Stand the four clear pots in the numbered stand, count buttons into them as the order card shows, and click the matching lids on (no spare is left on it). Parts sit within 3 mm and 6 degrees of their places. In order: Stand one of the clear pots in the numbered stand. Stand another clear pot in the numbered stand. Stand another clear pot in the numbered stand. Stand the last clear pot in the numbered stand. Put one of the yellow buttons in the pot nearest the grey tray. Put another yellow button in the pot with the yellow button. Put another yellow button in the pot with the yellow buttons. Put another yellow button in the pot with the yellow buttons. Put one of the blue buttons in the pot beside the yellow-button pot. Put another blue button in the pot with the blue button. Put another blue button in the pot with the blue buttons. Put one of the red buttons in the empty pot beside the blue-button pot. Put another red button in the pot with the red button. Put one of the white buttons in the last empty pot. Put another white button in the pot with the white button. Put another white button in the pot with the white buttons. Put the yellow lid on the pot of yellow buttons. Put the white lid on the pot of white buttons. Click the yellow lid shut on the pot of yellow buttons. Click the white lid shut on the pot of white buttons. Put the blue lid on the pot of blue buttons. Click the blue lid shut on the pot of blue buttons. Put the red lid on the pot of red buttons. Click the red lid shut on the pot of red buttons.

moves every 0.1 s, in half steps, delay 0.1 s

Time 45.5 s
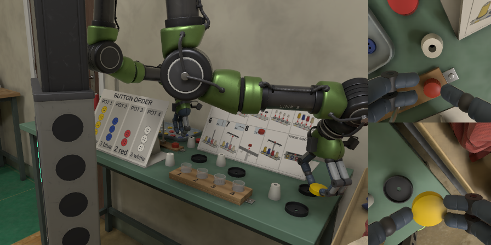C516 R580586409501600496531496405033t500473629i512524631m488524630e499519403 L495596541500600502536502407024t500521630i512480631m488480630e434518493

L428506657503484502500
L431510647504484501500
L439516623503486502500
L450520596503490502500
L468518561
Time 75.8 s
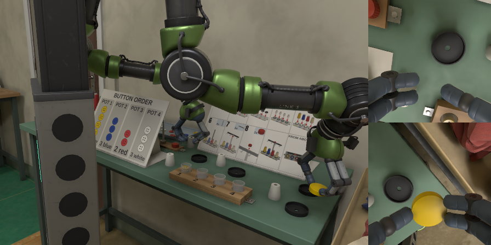C516 R580586409502600496531496405033t500473629i512523630m488523630e499519403 L505590506495600502589505456024t500521630i512480631m488480631e410514494

L497480676503478500500
L489486677503476500500
L476492677501474498500
L467502675500470500500
L460512674502466501500
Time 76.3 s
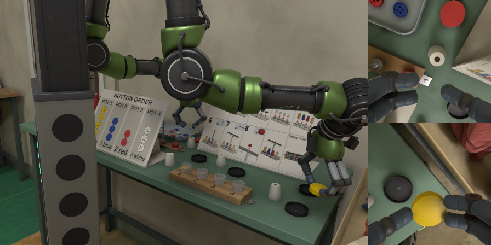C516 R580586409502600496531496405033t500473629i512523630m488523630e499519403 L503587542496600500596504472024t500521630i512480631m488480631e427517488

L460524672502464501500
L459536669502460501500
L460542664502458501500
L462542658502458501500
L467540639504464501500
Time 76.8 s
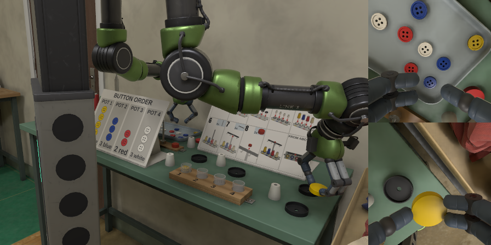C516 R580586409502600496531496405033t500473629i512523630m488523630e499519403 L495594575496600498600504499024t500521630i512480631m488480631e441519502

L473538616504472501500
L480530581503480500500
L489518547502488501500
hold
hold
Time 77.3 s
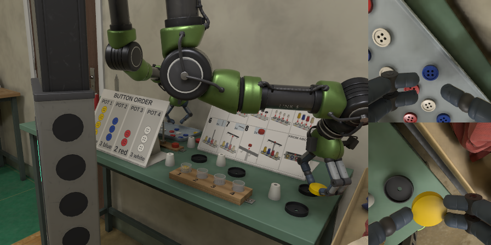C516 R580586409502600496531496405033t500473629i512523630m488523630e499519403 L492600592496600499599504513024t500521630i512480631m488480631e446518513

Rt500505498i500496499m500495498
hold
hold
hold
L498514499
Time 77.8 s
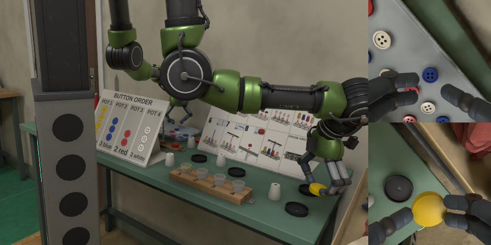C516 R580586409502600496531496405033t500473629i512524631m488524630e499519403 L492600592496600499599505514024t500521630i512480631m488480631e446518513

L501528498
L501536498
L501536498
L498528499
L498520499t500495500i500504500m500504500
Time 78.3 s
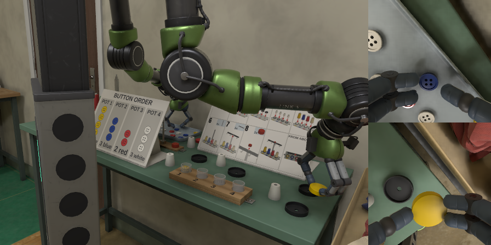C516 R580586409502600496531496405033t500473629i512524631m488524630e499519403 L492606592495600499599505514024t500521630i512480631m488480631e447518516

L498512499i500505500m500505500
L498506499t500495500i500505500m500505500
Lt500495500i500505500m500505500
L497504498t500499500i500501500m500501500
Lt500498499i500502499m500501499
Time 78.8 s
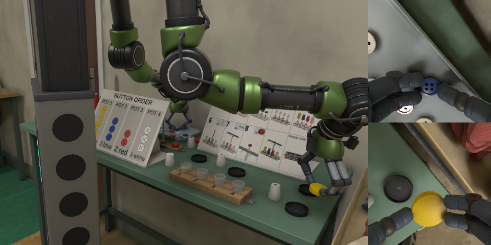C516 R580586409502600496531496405033t500473629i512524631m488524630e499519403 L492608592496600499599504514015t500516630i512485631m488485631e447518516

Lt500496497i500503498m500503498
L497500498t500497498m500502498
L497494498
L497486498
L499480494t500497499m500502499
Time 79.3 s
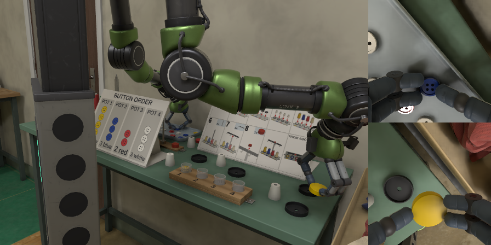C516 R580586409502600496531496405033t500473629i512524631m488524630e499519403 L492607592496600499599504514013t500515628i512486630m488485630e447518516

L503464480500504500500
L509452456500508500500t500496498i500503498m500503499
L516440421500514500500
L524438389500520500500t500495498
L527442361500524500500
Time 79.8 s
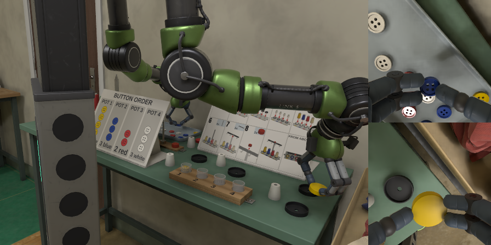C516 R580586409502600496531495405033t500473629i512524631m488524630e499519403 L495598581495600500600505507012t500515628i512485630m488485630e443519505

L530450345500528500500
L530460335500528500500
L531470334500528500500
L529480333498528499500
L528488331498528499500
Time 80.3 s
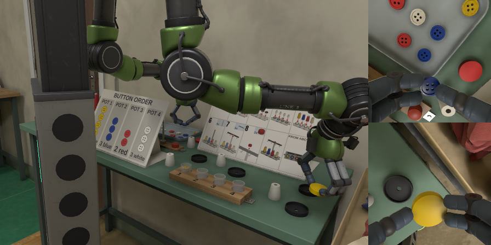C516 R580586409501600496531496405033t500473629i512524631m488524630e499519403 L501590549495600502599505488012t500515629i512485630m488485630e429517488

L526496330498530499500
L525502329498530499500
L525508329497530500500
L525512329497530500500
L525516329497530498500
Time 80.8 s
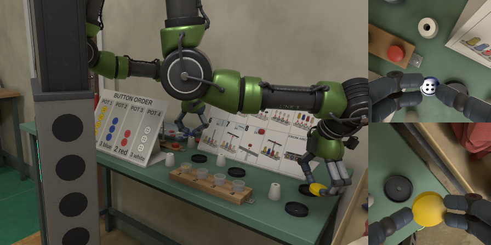C516 R580586409502600496531496405033t500473629i512524631m488524630e499519403 L507590515494600503594506468012t500515629i512485630m488485630e414515492

L523518328497530498500
L522520326497530498500
L520520328497530498500
L517520333497528498500
L515520344496526499500
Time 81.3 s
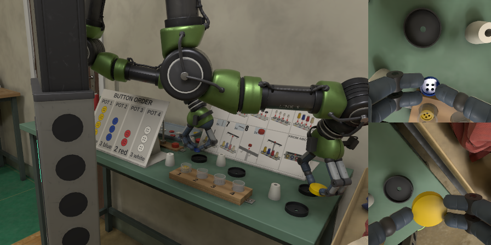C516 R580586409502600496531496405033t500473629i512524631m488524630e499519403 L512594481496600504586506449012t500515629i512485630m488485630e418516507

L512518365496522499500
L508516392497516500500
L504512430498510499500
L501506463
hold
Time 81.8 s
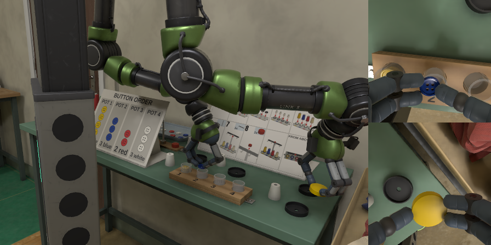C516 R580586408501600496531496405033t500473629i512524631m488524630e499519403 L514597461497600504580505440012t500515629i512485630m488485630e428518508

hold
hold
hold
Ri500495498 L500502500
L500506500t500496497i500502499m500503499
L500508500t500499499i500501500m500501500
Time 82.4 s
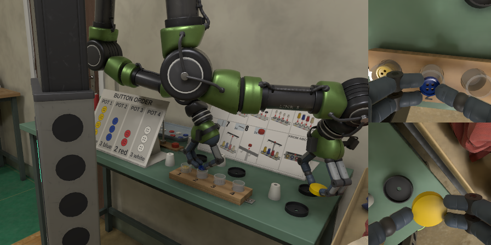C516 R580586409501600496531496405033t500473629i512524631m488524630e499519403 L514597460497600503580505440012t500515629i512485630m488485630e429518508

Lt500501500i500499500m500499500
Lt500503501i500498500m500498500
Lt500504501i500496500m500496500
L497494500t500505500i500496500m500496500
L498488503t500504500
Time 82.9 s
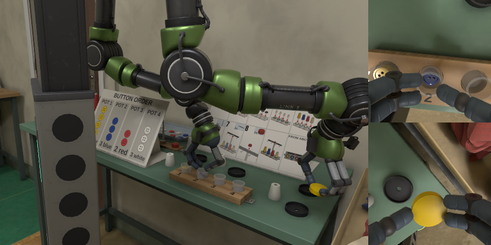C516 R580586409501600496531496405033t500473629i512523631m488524630e499519403 L515598460497600503580505440018t500518629i512483630m488483630e429518508

L496484528500502500500i500498500m500498500
L493480561
L487480604499506502500
L482482636499510502500
L477488660500512503500
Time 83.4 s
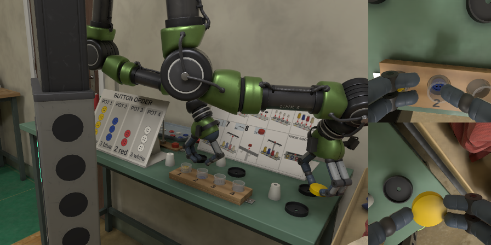C516 R580586409501600496531496405033t500473629i512523631m488524630e499519403 L514595471496600503578505438023t500521629i512480631m488480630e421517507

L472492669502514501500
L470496675502514501500
L467500675501514498500
L467502675501516498500
L464504675502516501500
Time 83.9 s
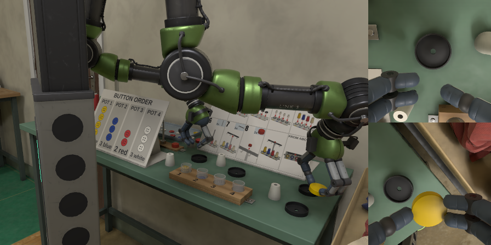C516 R580586409502600496531496405033t500473629i512523631m488524630e499519403 L508594506496600502572505431023t500521629i512480631m488480630e418516494

L457504675502516501500
L447506675502514501500
L432506671502510501500
L422506665502508501500
L413506660502506501500
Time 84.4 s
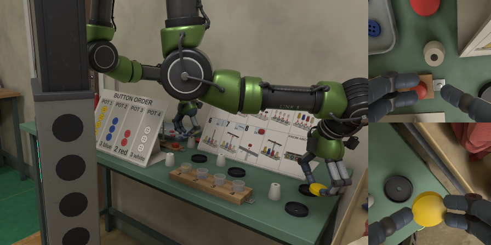C516 R580586409501600496531496405033t500473629i512523631m488524630e499519403 L499595541497600502565504424023t500521629i512480631m488480630e433518492

L405506657502506501500
L401506656
L400506653502504504500
L403506647500504503500
L407508638500504503500
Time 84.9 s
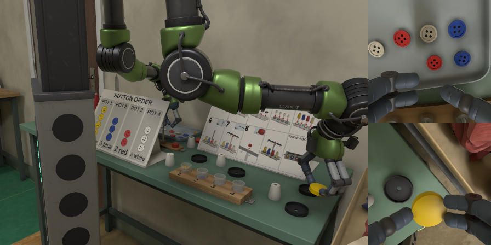C516 R580586409502600496531496405033t500473629i512523631m488524630e499519403 L480597572498600503563503422023t500521629i512480631m488480630e443519508

L419514617
L434520591
L457516555
L478508528502502501500
hold
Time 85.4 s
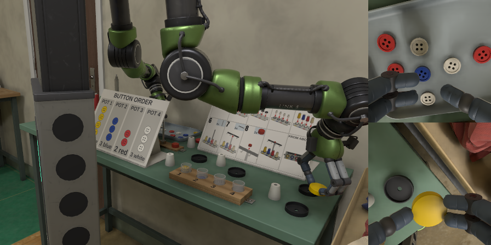C516 R580586409502600496531496405033t500473629i512523631m488524630e499519403 L467600592497600502561503421023t500521629i512480631m488480630e444516524

hold
L498498499502500501500
hold
L500508497
L500520497
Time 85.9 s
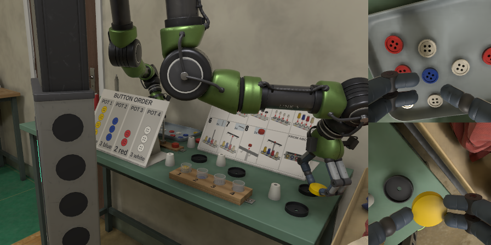C516 R580586409502600496531496405033t500473629i512523631m488524630e499519403 L466600593497600503561504421023t500521629i512480631m488480630e445516524

L498532496502500501500
L498536496
L498532496
Rt500504499i500495497 L498524499
L498516499t500496500i500505500m500505500
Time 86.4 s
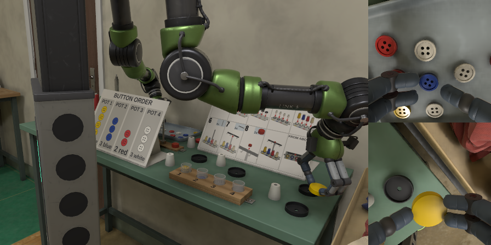C516 R580586409502600496531496405033t500473629i512523631m488524630e499519403 L466607592496600504561505421023t500521629i512480631m488480630e445515526

hold
L498504499t500496500i500505500m500505500
Lt500496501i500505500m500505500
Lt500501501i500502500m500505500
Lt500499500i500501499m500501499
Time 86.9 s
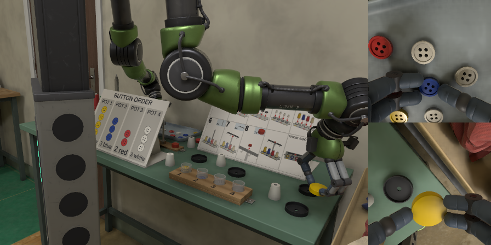C516 R580586409502600496531496405033t500473629i512523630m488523630e499519403 L466608592497600504561505421015t500517629i512485631m488485631e445515527

L497502500t500497498i500502498m500502498
L497498500t500495497i500503497m500503497
L497492500i500503498
L498482499
L503472490t500497499
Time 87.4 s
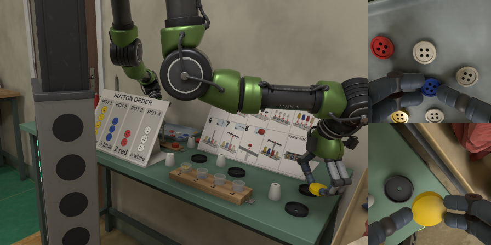C516 R580586409502600496531495405033t500473629i512523630m488523630e499519403 L466607593496600504561505421013t500516627i512486630m488486630e445515526

L514458475i500503499m500503499
L531448448
L549444419497502500500
L565448391497504500500
L576460374497506500500
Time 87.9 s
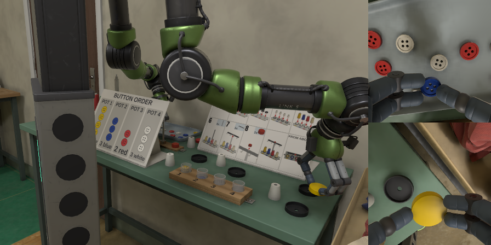C516 R580586409502600496531495405033t500473629i512523630m488523630e499519403 L473598582496600503560505420013t500516628i512486630m488486630e444518513

L582472363
L584484357498504499500
L583492355498504499500
L582496353
L577498352498504499500
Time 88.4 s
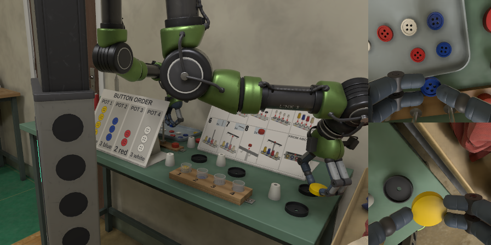C516 R580586409502600496531496405033t500473629i512523630m488523630e499519403 L491594554495600503558505418012t500516628i512486630m488486630e437519495

L573498349
L564498344
L552500340500498497500
L541502337
L534504336500496497500
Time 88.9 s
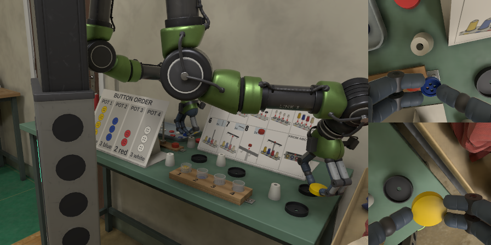C516 R580586409501600496531496405033t500473629i512523630m488523630e499519403 L504594522495600504557506418012t500516628i512486630m488486630e424517491

L530506335
L528506334498496496500
L528508334
L527508333497496498500t500496498
L526510337497496498500
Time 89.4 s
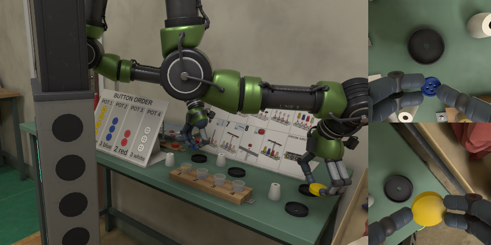C516 R580586409502600496531496405033t500473629i512523630m488523630e499519403 L511595486495600505559507420012t500516628i512486630m488486630e419516501

L524510343
L520512361498496496500
L516514383
L511512415
hold
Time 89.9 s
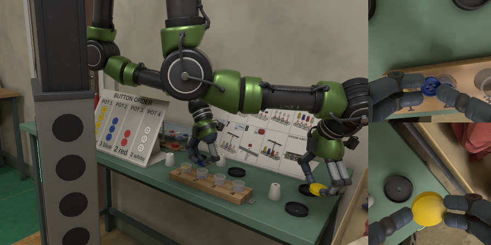C516 R580586409502600496531496405033t500473629i512523630m488523630e499519403 L514598463496600505561506421012t500516628i512486630m488486630e429518506

L502502478
hold
hold
L498500499
hold
L497500500
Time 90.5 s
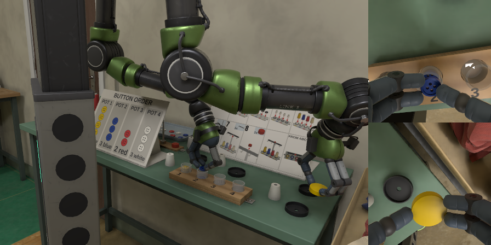C516 R580586409501600496531496405033t500473629i512523630m488523630e499519403 L515598460497600504561505421012t500516628i512486630m488486630e430518506

L494502501i500502499m500502499
L493502502t500499500i500501500m500501500
L494502501t500501500i500499500m500499500
L497502500t500502500i500498500m500498500
L497500500t500504500i500496500m500496500
L499494502i500495500m500495500
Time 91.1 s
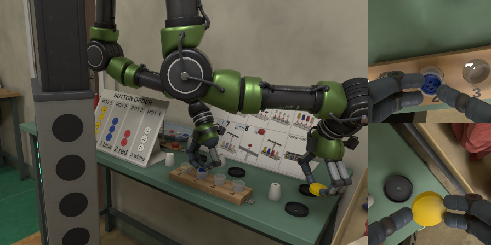C516 R580586409502600496531496405033t500473629i512523630m488523630e499519403 L514599460497600504561505421015t500517628i512485630m488485630e430518506

L496488505t500503501
L493482528500504500500i500497500
L487480559500508500500t500501501m500498500
Ri500496498m500495497 L481480599500516500500
L473482631500522500500
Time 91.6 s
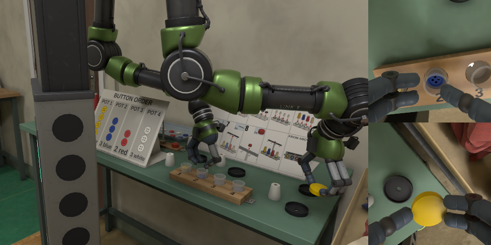C516 R580586408501600496531496405033t500473629i512523630m488523630e499519403 L514596466497600504559505419023t500521629i512480630m488480630e425517507

L468488655500526500500
L465494665500526500500
L464498670501528498500
L462498671503528500500
L460498672503528500500
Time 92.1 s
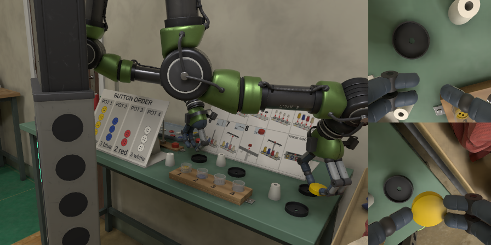C516 R580586409502600496531496405033t500473629i512523630m488523630e499519403 L507594501498600504542504409023t500521629i512480630m488480630e419516496

L460498672503528500500
L460498674503528500500
L464500675503528500500
L473504677502528501500
L483508677500528503500
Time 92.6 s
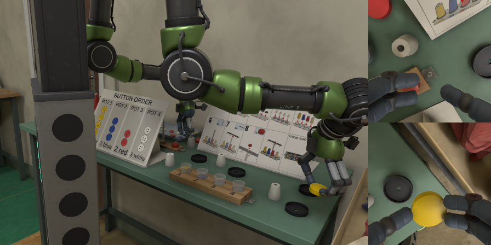C516 R580586409502600496531496405033t500473629i512523630m488523630e499519403 L501594533501600504525504403023t500521629i512480630m488480630e433518494

L498514671502526504500
L509520660502524504500
L515526634502522504500
L514526605502518504500
L509518566
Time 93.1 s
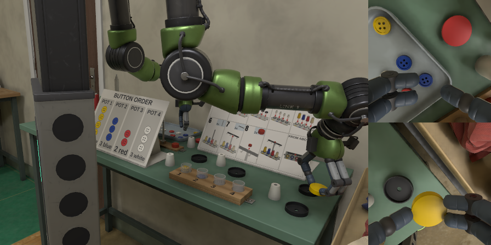C516 R580586409502600496531496405033t500473629i512523630m488523630e499519403 L501598565501600504508504400023t500521629i512480630m488480630e451517515

hold
hold
hold
hold
L498500499500500500500
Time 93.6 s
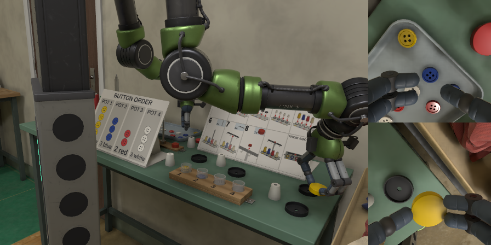C516 R580586409502600496531496405033t500473629i512523630m488523630e499519403 L502600571500600504505504400023t500521629i512480630m488480630e454516519

hold
L498508499500506500500
L498522499500514500500
L497534498500518500500
L498536499
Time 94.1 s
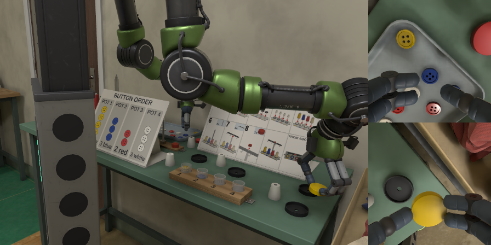C516 R580586409502600496531496405033t500473629i512523630m488523630e499519403 L502602571500600504500504400023t500521629i512480630m488480630e455516521

L498532499
L498524499
L498516499t500496500i500504500m500505500
L498510499
Lt500496500i500504500
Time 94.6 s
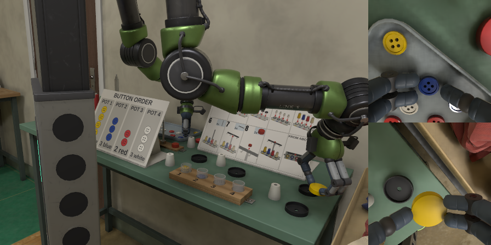C516 R580586409502600496531496405033t500473629i512523630m488523630e499519403 L502608571500600504496504400020t500519629i512482630m488482630e457515523

Lt500496500i500504500m500505500
Lt500496501i500504501
Lt500500501i500500501m500501500
L499502502t500498499i500501499m500501499
L499498502t500496497i500503497m500503497
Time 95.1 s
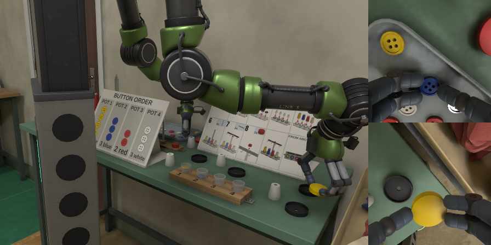C516 R580586408502600496531496405033t500473629i512523630m488523630e499519403 L502608570500600504496504400015t500517629i512485631m488485631e457515523

Rt500506498i500496499m500495498 L499492502t500498498i500502498m500502498
L497484500t500497499i500503499
L494472488m500502500
L490456467501498498500t500497499
L486444433500494497500t500496499i500503499m500503500
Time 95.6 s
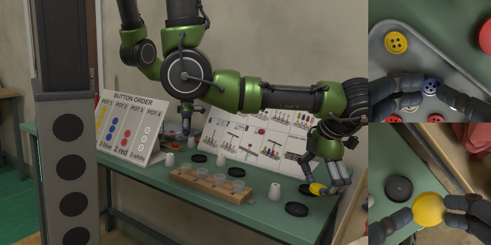C516 R580586409502600496531495405033t500473629i512524631m488524630e499519403 L502605570500600504496504400012t500516628i512486630m488486630e454516519

L480436396500490497500t500495498m500504499
L480440363498490499500i500504498m500504498
L486454339
L499472326
L513488322
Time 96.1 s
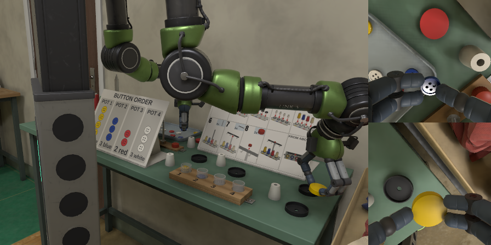C516 R580586409502600496531496405033t500473629i512524631m488524630e499519403 L500594546501600505502505400012t500515629i512486630m488486630e439519499

L525498322497502500500
L532502322497504500500
L534504321498506499500
L532506319
L531506318498504499500
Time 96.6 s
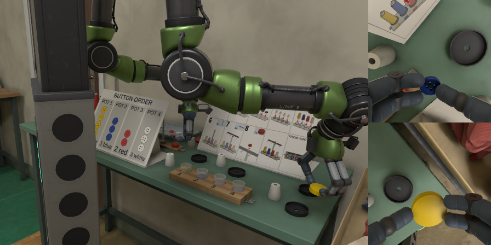C516 R580586409501600496531496405033t500473629i512524631m488524630e499519403 L506594511500600506499506400012t500515629i512486630m488486630e426518497

L531506318496504499500
L530508323496504499500
L528510329
L524512346
L518512370497502498500
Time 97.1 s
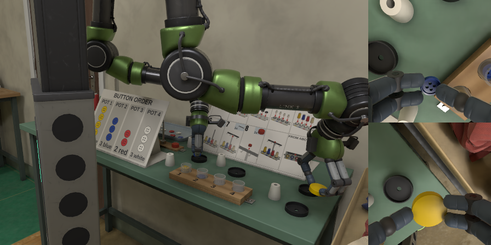C516 R580586409501600496531496405033t500473629i512524631m488524630e499519403 L512596475500600506497506400012t500515629i512486630m488486630e431518503

L511510405
L505506445
hold
hold
hold
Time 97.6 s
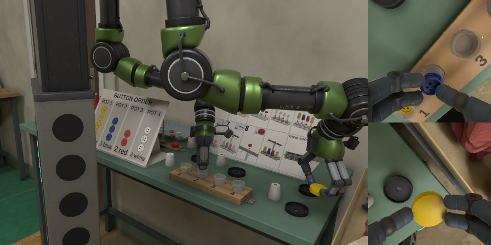C516 R580586408502600496531496405033t500473629i512524631m488524630e499519403 L515597460500600505496505400012t500515629i512486630m488486630e436519503

L498500499
hold
L497504498
L496506499t500496498i500503499m500503499
L496506499t500499500i500501500m500501500
